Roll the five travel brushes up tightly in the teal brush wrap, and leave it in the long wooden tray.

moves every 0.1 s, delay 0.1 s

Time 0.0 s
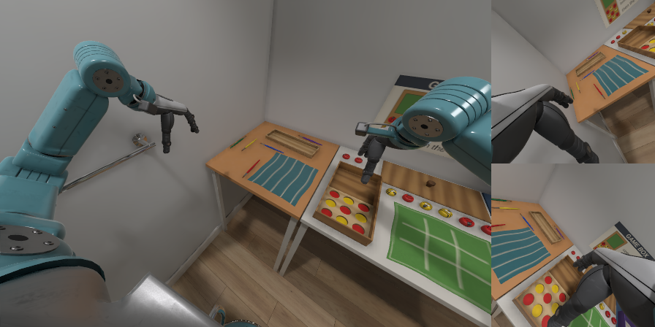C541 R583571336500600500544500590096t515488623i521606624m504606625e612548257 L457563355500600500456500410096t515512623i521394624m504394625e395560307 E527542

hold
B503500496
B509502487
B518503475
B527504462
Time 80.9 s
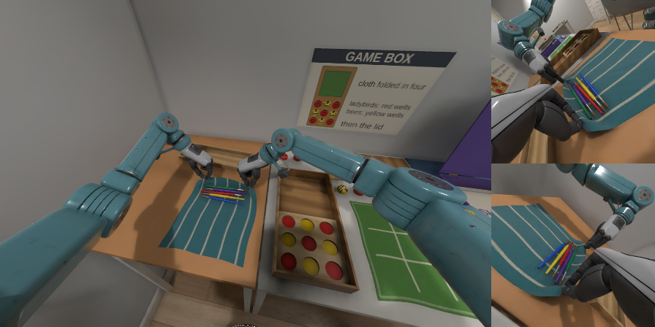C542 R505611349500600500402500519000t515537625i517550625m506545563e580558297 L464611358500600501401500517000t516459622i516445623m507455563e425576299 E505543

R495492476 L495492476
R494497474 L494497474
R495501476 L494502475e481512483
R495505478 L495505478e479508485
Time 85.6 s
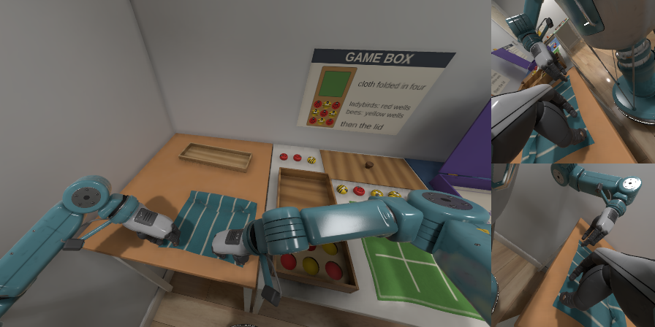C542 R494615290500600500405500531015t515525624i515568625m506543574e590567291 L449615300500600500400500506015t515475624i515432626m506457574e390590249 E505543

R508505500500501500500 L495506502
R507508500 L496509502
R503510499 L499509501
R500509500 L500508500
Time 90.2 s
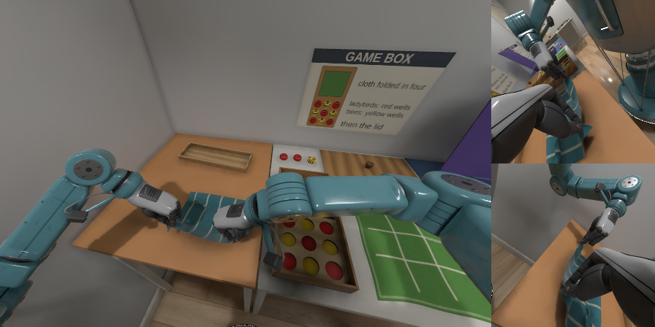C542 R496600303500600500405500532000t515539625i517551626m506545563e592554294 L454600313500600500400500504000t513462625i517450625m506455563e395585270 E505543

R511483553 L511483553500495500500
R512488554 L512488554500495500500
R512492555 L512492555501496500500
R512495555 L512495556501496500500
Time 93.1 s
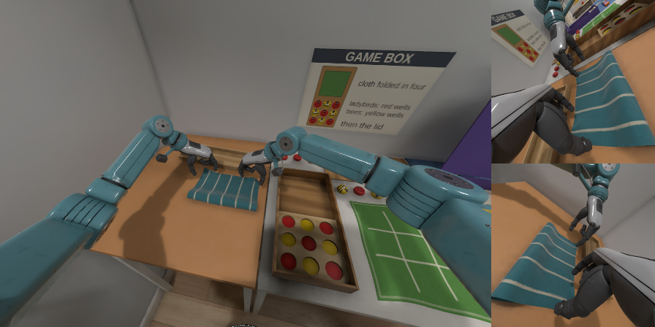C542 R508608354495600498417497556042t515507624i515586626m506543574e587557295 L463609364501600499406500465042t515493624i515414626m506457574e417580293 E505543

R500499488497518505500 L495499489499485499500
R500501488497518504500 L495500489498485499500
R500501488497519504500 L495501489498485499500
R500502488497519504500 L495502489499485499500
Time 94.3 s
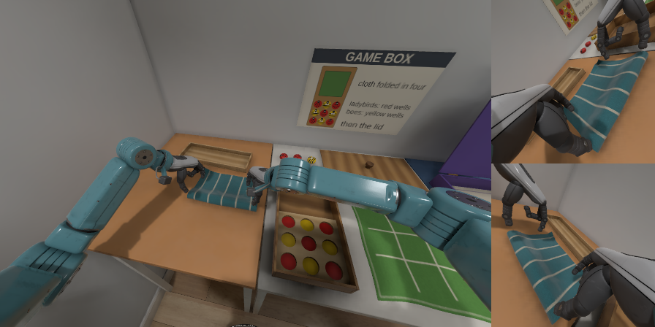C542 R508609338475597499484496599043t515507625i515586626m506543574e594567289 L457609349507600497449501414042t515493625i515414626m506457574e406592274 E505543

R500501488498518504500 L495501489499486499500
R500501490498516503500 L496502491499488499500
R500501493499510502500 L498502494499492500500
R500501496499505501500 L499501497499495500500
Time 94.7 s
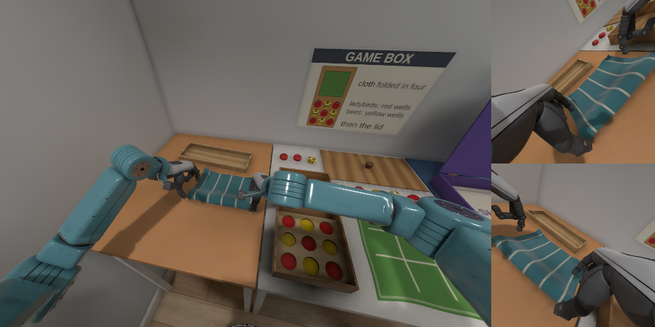C542 R508610333470595503508499600043t515507625i515586626m506543574e592571288 L455610345508600498466500406042t515493625i515414626m506457574e405594270 E505543

R500501499
hold
hold
hold
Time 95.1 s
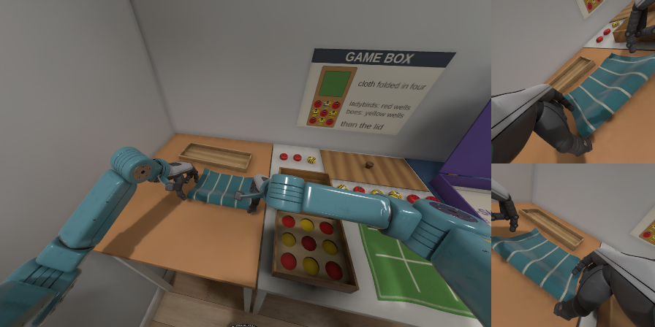C542 R508610333469595504511500599043t515507625i515586626m506543574e591571288 L455610344508600497469500405042t515493625i515414626m506457574e406594270 E505543

R502508502t500504500i500496500 L500508501t500495500i500503500
R504517503 L500516502
R503520502t500504500e503506496 L500519502i500503500
R501518500t500504500i500496500e501504497 L500517501t500497500i500504500
R500512500i500496500 L499513500t500497500
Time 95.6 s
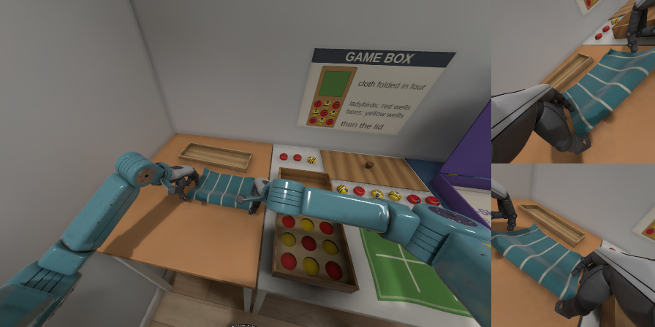C542 R509616333469595503511500599037t515511625i515583626m506543574e592573287 L455616345508600497469500405036t515488625i515417626m506457574e406596267 E505543

R500508500t500503500i500496500 L500508500t500497500i500504500
R500504500t500503500i500495500 Lt500497500i500505500
Rt500504500i500495500 L500502500t500496500i500506500
Rt500504500i500494500 Lt500496500i500506500
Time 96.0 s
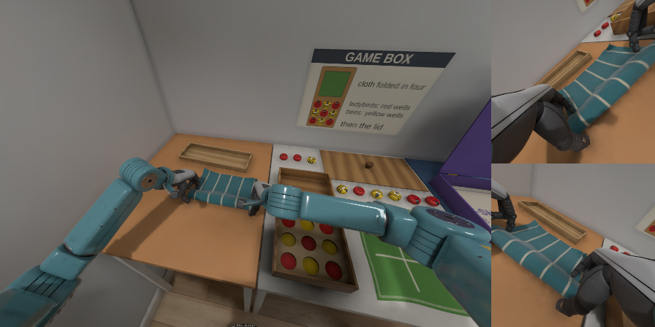C542 R509619334469595503511500599032t515513625i515577626m506543574e592574286 L455619345508600497469500405030t515485625i515422626m506457574e406596267 E505543

Rt500505500i500494500 Lt500496500i500507500
R500503501i500494500 L500502500t500496500i500507500
Rt500505500i500493500 Lt500496500i500507500
Rt500505500i500493500 Lt500496500i500507500
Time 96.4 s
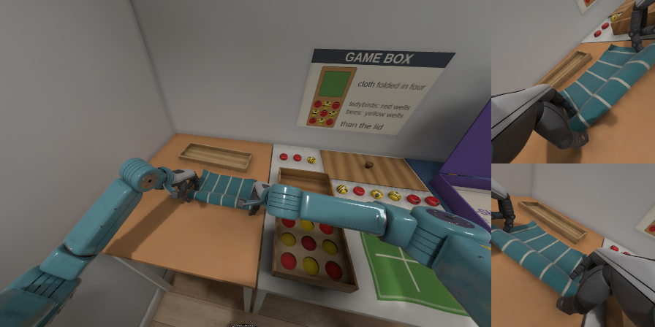C542 R509619334469595504511500599026t515516625i515571626m506543574e592574286 L455619345508600498469500405022t515480625i515429626m506457574e406596267 E505543

R501503501t500505500i500493500 Lt500495500i500508500
Rt499506500i500492500 L500502500t500495500i501508500
Rt499506499i500492499 Lt500495500i501508500
Rt500506499i501491499 L500503501t500495500i501508500
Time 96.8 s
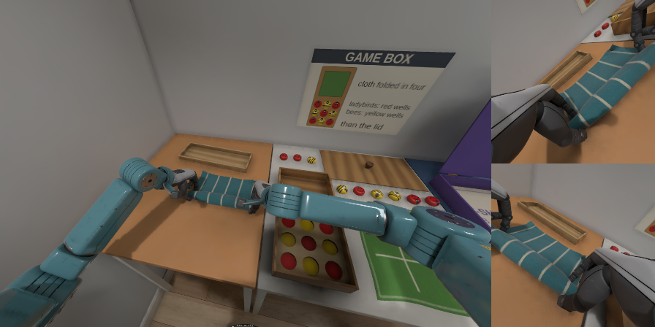C542 R509619334469595504511499599017t516521625i515563626m506543574e592574286 L455619345508600498469500405013t515474625i515437626m506457574e406596267 E505543

R500503500t500506500i501492500 Lt500494499i501508499
Ri501494500 Lt500494500i501509499
Rt499504500i501493499 Lt500495500i501507499
Rt499506500i501493498 Lt500496500i501506499
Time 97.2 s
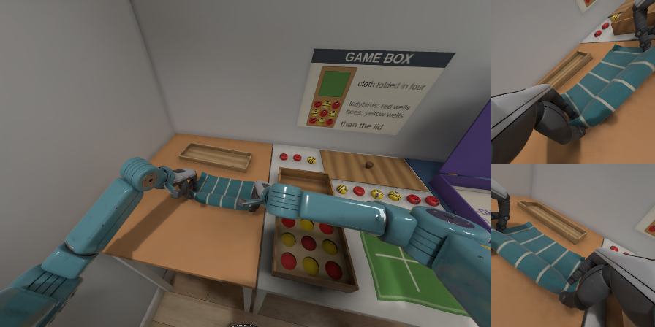C542 R509619334469595504511500599007t516526625i516554626m506543574e592574286 L455619346508600498469500405002t515468625i516446626m506457574e407596267 E505543

R500503501t499506500 Lt500494500i501506499
Rt499507500i500497499 L500502501t500494500
Rt499508500 Lt500493500
R501501502t499509499 L500500501t500492498i501505498
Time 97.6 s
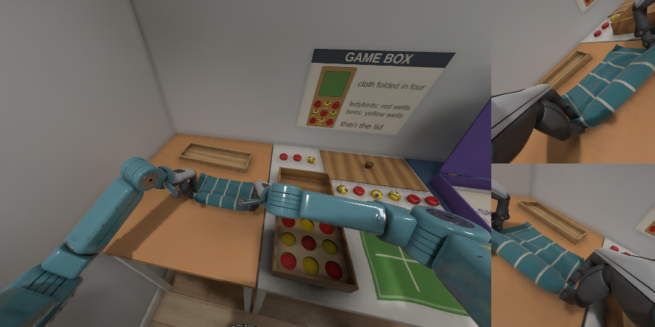C542 R509619335469595503511500599001t516530625i517548625m506543574e592574287 L455619346508600497469500405000t515466626i517450625m506457574e407596268 E505543

R501498502t499510499 L500498502t501486496i502511496m500500498
R501493502t499509499 L500493503t501481494i503516494m500500497
R500488501t500506499i500499500 L500488502i502516493m500500497
R500486502t500509497i501494498 L500485501m500500497
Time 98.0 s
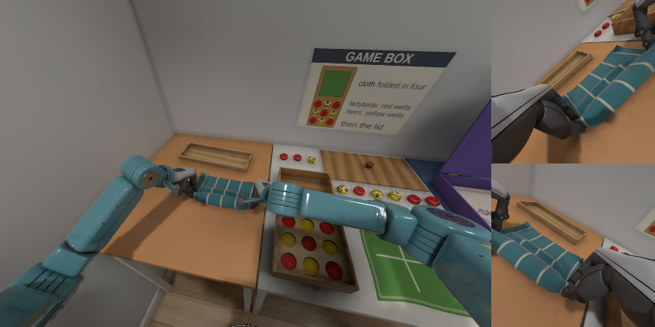C542 R509617335469595503511500599000t515535626i517551625m506543574e592573287 L455617346508600497469500405000t515465626i517450625m506457571e407595269 E505543

R500486502t501514495i502488495m500500497 L500486501t501481494m500500497
R500490501t502518494i503485494 L500491501m500500497
Rt501519494i503485494m500500497 Lm500500497
Rm500500497 L500499500m500500497
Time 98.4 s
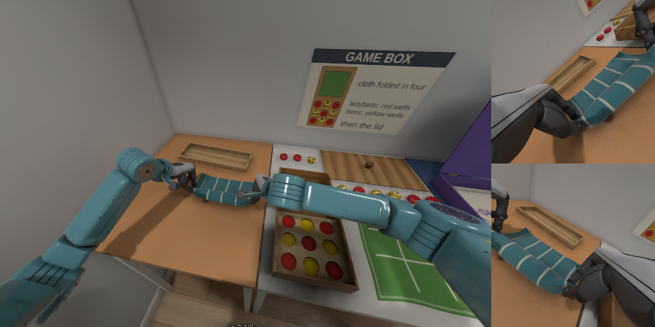C542 R509612335469595504511500599000t516535626i520549625m506543571e592571288 L455612347508600497469500405000t516464626i520450626m506457568e407594271 E505543

Rt501520494m500500497 Lm500500497
Rm500500497 Lm500500497
Rm500500497 Lm500499498
Rm500500497
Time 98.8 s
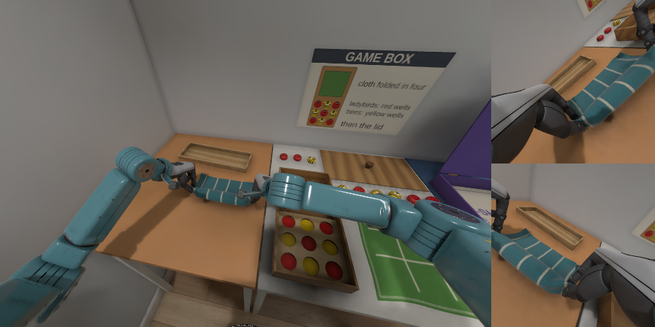C542 R509612335469595504511500599000t514536626i517549625m506543568e592571288 L455612347508600497469500405000t516464626i520450626m506457564e407594271 E505543

R498494503501500500500i503485494m500500497 L498494504501500500500m500499499
R494484509502500500500m500500497 L494484511502500500500
R491477514503500499500m500501498 L491477516503501499500
R491476516503501499500t502520494e488485512 L490476517503501499500
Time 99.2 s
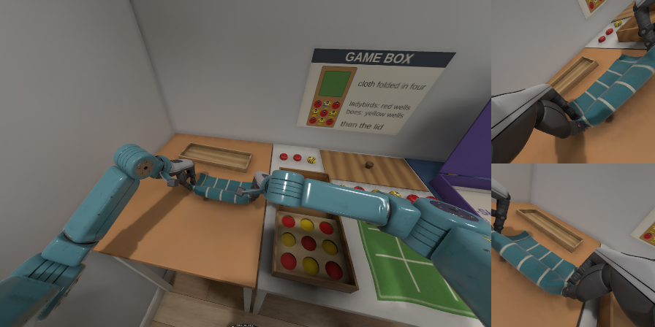C542 R507608338469595505511498599000t514536626i517550625m506544564e589569290 L454608350508600499469502405000t516464626i520450626m506455563e406592274 E505543

R490476519504501499500m500501499 L490476521504501499500
R488477523505501499500 L489476526505501499500
R486477528506501498500 L487477531507501498500
R485478532508502498500 L485479535508501498500
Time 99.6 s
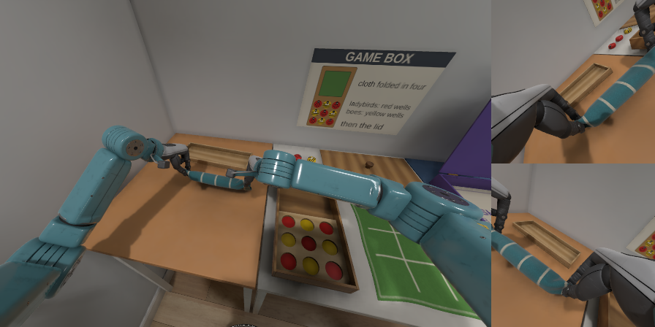C542 R503598347471595512512492599000t514537626i517550625m506545563e582563295 L449597359510599505467508406000t516464626i520450626m506455563e406587280 E505543

R484479535509502498500 L485480538508502498500
R484480536509502498500e474485509 L485480539509502498500
R484480535508502498500e474484508 L485480538509501498500
R485481533508501498500e475486506 L485481536508501498500
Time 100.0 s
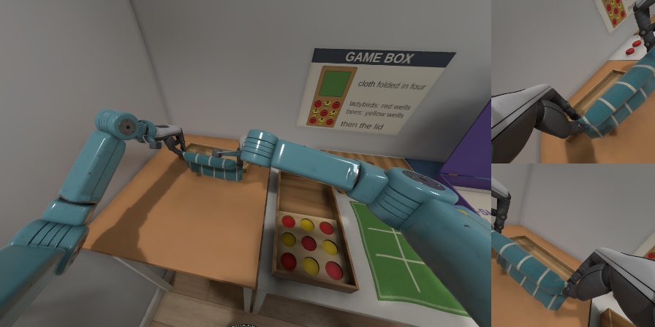C542 R496589362475594523514480597000t514537626i517550625m506545563e571557299 L443589376513598516465520408000t516464626i520450626m506455563e408580287 E505543

R489486525507501499500 L489486527506501499500
R494493513 L495493514504501499500
R498497505 L499498504
hold
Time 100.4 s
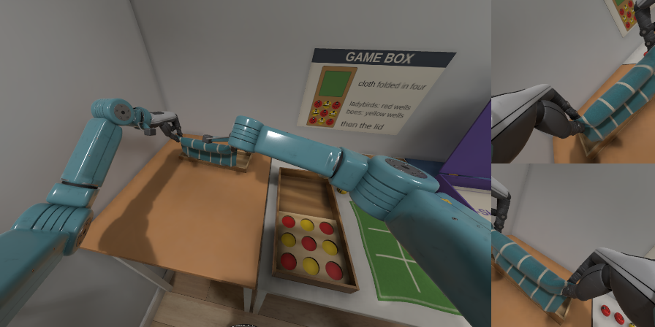C542 R492584371477592530515473595000t514537626i517550625m506545563e565554300 L439584385516596523464527411000t516464626i520449626m506455563e410577291 E505543

hold
hold
hold
hold
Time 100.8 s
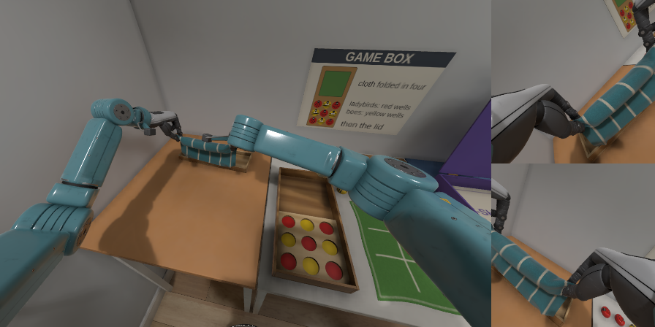C542 R492584371476592530515473595000t514537626i517550625m506545563e565554300 L439584386516596523464528411000t516464626i520449626m506455563e410577291 E505543

hold
hold
hold
hold
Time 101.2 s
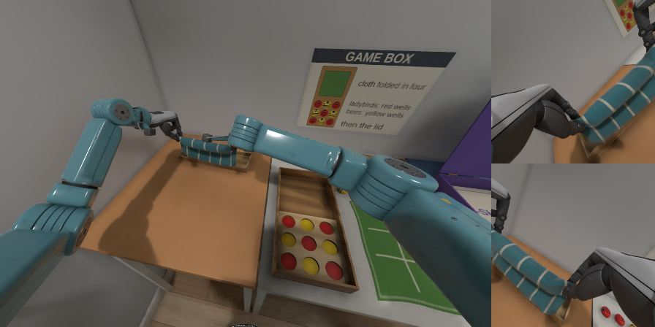C542 R492584371476592530515473595000t514537626i517550625m506545563e565554300 L439584385516596523464528411000t516464626i520449626m506455563e410577291 E505543

hold
hold
hold
hold
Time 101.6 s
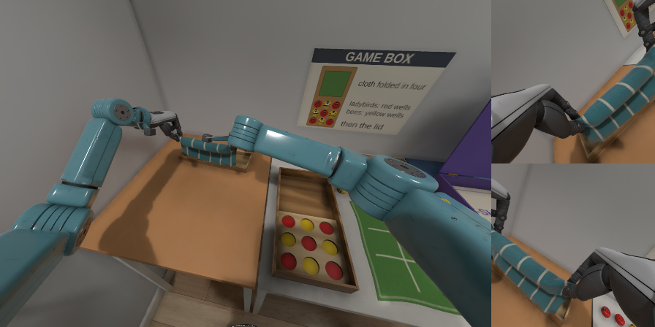C542 R492584371476592530515473595000t514537626i517550625m506545563e565554300 L439584385516596523464527411000t516464626i520449626m506455563e410577291 E505543

hold
R503502512505500499500 L503502513505500499500
R506505523510500497500 L506505524509500498500
R507512522510500497500 L507512522510500497500
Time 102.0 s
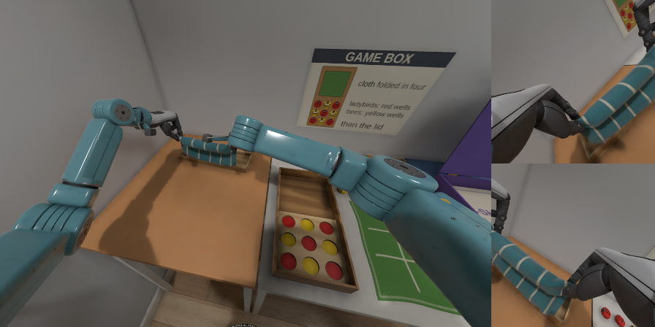C542 R493584375477591535515468594000t514537626i517550625m506545563e565555300 L440584389517595528465532412000t516464626i520449626m506455563e412577292 E505543

R504518515508500498500 L505518515509500498500
R503522511507500498500 L503522511507499498500
R503524512506500498500e495510497 L503524512506499498500
R505524517505500499500 L504524516505500498500
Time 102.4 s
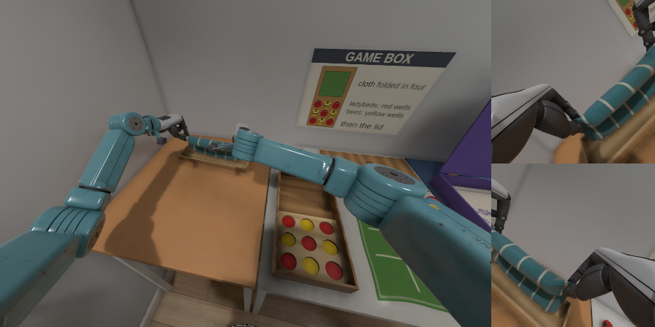C542 R495592382481587545513457589000t514537626i517550625m506545563e563560298 L442592396519590538466543416000t516464626i520449626m506455563e415581291 E505543

R506522520505500499500 L505523519505500499500
R506523520505500499500 L505523520505500499500
R505524518505500499500 L506524519505500499500
R504525516504500499500 L505524516504500499500
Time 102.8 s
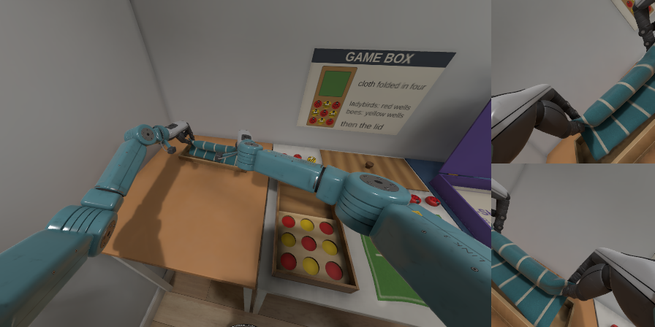C542 R498602390482584551513451586000t514536626i517550625m506545563e557564297 L444602404521587544467549419000t516464626i520449626m506455563e422581294 E505543

R504524513504500499500 L503524513503500499500
R503521509 L502521509502500500500
R502518505500500500500 L502518505
R500515499497500501500 L500515499498500501500
